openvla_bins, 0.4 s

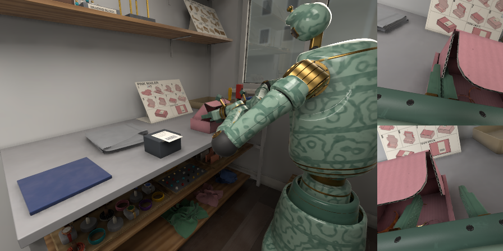R 227 -92 1115, -70 12 71, 67 -23 70, 68. L 87 -50 988, -71 11 70, 65 -26 71, 2. Base. Camera 338, -2 -95 -30

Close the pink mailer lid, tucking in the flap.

171 110 140 131 124 109 157 128 128 128 128 128 128 0 128 128 128
